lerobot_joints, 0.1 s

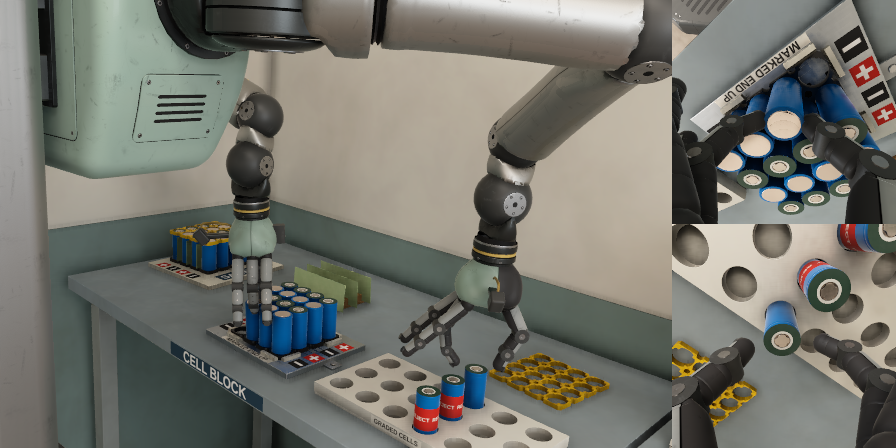R joints 90 48 -120 105 -60 -5 15, 462 -269 92, -3 4 -100, -64 76 5, 46, tips 0 -33 145, 23 103 129, 0 31 146, -23 103 129. L joints 82 31 -113 118 -66 -21 39, 385 116 87, 4 -4 -100, 70 71 0, 25, tips 0 22 145, 23 -80 145, 0 -21 146, -23 -80 145. Torso joints 893. Base. Camera -371 -715 511, 73 64 -25, 67 -74 5
{"right_j1.pos": 89.9, "right_j2.pos": 48.4, "right_j3.pos": -119.8, "right_j4.pos": 105.2, "right_j5.pos": -60.2, "right_j6.pos": -5.3, "right_j7.pos": 14.7, "right_grip.pos": 37, "right_thumb_x.pos": 0.0, "right_thumb_y.pos": -32.9, "right_thumb_z.pos": 145.0, "right_index_x.pos": 23.0, "right_index_y.pos": 102.6, "right_index_z.pos": 129.2, "right_middle_x.pos": 0.0, "right_middle_y.pos": 31.1, "right_middle_z.pos": 146.5, "right_ring_x.pos": -23.0, "right_ring_y.pos": 102.6, "right_ring_z.pos": 129.0, "left_j1.pos": 81.9, "left_j2.pos": 31.2, "left_j3.pos": -113.3, "left_j4.pos": 118.4, "left_j5.pos": -65.9, "left_j6.pos": -21.4, "left_j7.pos": 39.4, "left_grip.pos": 20, "left_thumb_x.pos": 0.0, "left_thumb_y.pos": 22.3, "left_thumb_z.pos": 144.6, "left_index_x.pos": 23.0, "left_index_y.pos": -79.6, "left_index_z.pos": 144.7, "left_middle_x.pos": 0.0, "left_middle_y.pos": -20.7, "left_middle_z.pos": 146.4, "left_ring_x.pos": -23.0, "left_ring_y.pos": -79.8, "left_ring_z.pos": 144.6, "t1.pos": 892.9, "forward.pos": 0.0, "left.pos": 0.0, "turn_left.pos": 0.0}

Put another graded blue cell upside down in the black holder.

{"right_j1.pos": 89.5, "right_j2.pos": 48.3, "right_j3.pos": -119.8, "right_j4.pos": 105.0, "right_j5.pos": -60.0, "right_j6.pos": -5.4, "right_j7.pos": 14.6, "right_grip.pos": 33, "right_thumb_x.pos": 0.0, "right_thumb_y.pos": -28.9, "right_thumb_z.pos": 145.0, "right_index_x.pos": 23.0, "right_index_y.pos": 102.1, "right_index_z.pos": 129.8, "right_middle_x.pos": 0.0, "right_middle_y.pos": 28.1, "right_middle_z.pos": 146.5, "right_ring_x.pos": -23.0, "right_ring_y.pos": 102.8, "right_ring_z.pos": 129.2, "left_j1.pos": 81.9, "left_j2.pos": 31.3, "left_j3.pos": -113.3, "left_j4.pos": 118.5, "left_j5.pos": -65.9, "left_j6.pos": -21.3, "left_j7.pos": 39.3, "left_grip.pos": 8, "left_thumb_x.pos": 0.0, "left_thumb_y.pos": 9.3, "left_thumb_z.pos": 139.6, "left_index_x.pos": 23.0, "left_index_y.pos": -79.3, "left_index_z.pos": 144.9, "left_middle_x.pos": 0.0, "left_middle_y.pos": 0.3, "left_middle_z.pos": 138.4, "left_ring_x.pos": -23.0, "left_ring_y.pos": -79.4, "left_ring_z.pos": 144.8, "t1.pos": 892.9, "forward.pos": 0.1, "left.pos": 0.0, "turn_left.pos": 0.0}
